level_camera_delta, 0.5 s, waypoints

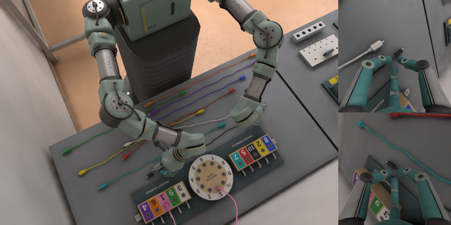R -38 1007 127, -51 82 -25, 74 57 35, 15, tips 0 -16 146, 14 7 146, -14 8 146. L 392 1015 378, 51 79 34, 66 -61 43, 16, tips 0 16 147, 14 -8 147, -14 -8 147. Base. Camera 1868, 0 94 35, 100 0 0

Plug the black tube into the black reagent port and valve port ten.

R498509503498479506501t500500500i499500500m500500500 L500500500500500500499t500499500i500500501m500500500 B500500500
